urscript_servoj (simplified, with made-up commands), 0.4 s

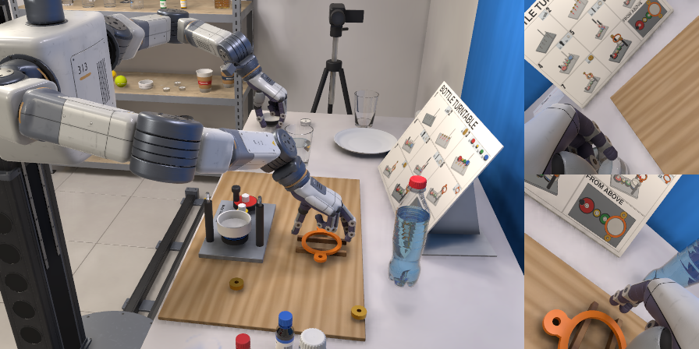R joints 89 21 -112 89 49 -59 87, 626 -48 53, 0 0 -100, 100 0 0, 96, tips 15 -10 124, 24 104 125, 6 104 126, -10 40 66, -21 39 59. L joints 58 81 -64 129 58 -61 46, 470 308 153, 0 0 -100, -99 14 0, 14, tips 15 -26 124, 15 -68 126, 6 -43 74, -9 -40 66, -21 -39 59. Torso joints 644. Camera 632 -1004 689, -13 88 -46, 99 14 0
right: servoj([1.5458, 0.3699, -1.9490, 1.5517, 0.8492, -1.0355, 1.5191])
right: rq_move(0)
right: set_thumb([0.015, -0.010, 0.124])
right: set_index([0.024, 0.104, 0.125])
right: set_middle([0.006, 0.104, 0.126])
right: set_ring([-0.010, 0.040, 0.066])
right: set_little([-0.021, 0.039, 0.059])
left: servoj([1.0176, 1.4146, -1.1104, 2.2515, 1.0051, -1.0653, 0.7974])
left: rq_move(217)
left: set_thumb([0.015, -0.026, 0.124])
left: set_index([0.015, -0.068, 0.126])
left: set_middle([0.006, -0.043, 0.074])
left: set_ring([-0.009, -0.040, 0.066])
left: set_little([-0.021, -0.039, 0.059])
set_torso([0.644])

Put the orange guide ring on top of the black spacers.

right: servoj([1.5362, 0.3683, -1.9505, 1.5439, 0.8409, -1.0298, 1.5211])
left: set_thumb([0.015, -0.027, 0.124])
left: set_index([0.015, -0.067, 0.125])
left: set_middle([0.006, -0.043, 0.073])
left: set_ring([-0.010, -0.040, 0.066])
